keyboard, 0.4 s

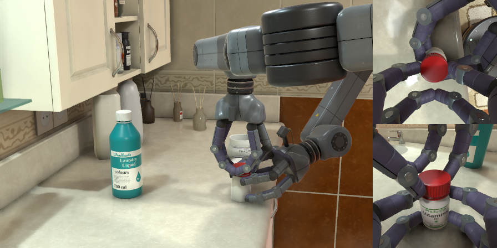R 130 424 1079, -88 30 -36, -38 0 93, 33, tips 22 -26 175, 22 26 174, -22 27 174, -22 -28 175. L 117 373 1057, 0 100 0, 90 0 -45, 34, tips 24 25 175, 22 -28 176, -22 -6 170, -22 7 170. Camera 1340, 0 24 97, 100 1 0

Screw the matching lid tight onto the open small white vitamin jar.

R> x15 L> r1 s1 q1 x1 thumb 2 36 17 index 0 -50 26 middle 0 -30 18 ring 0 30 17
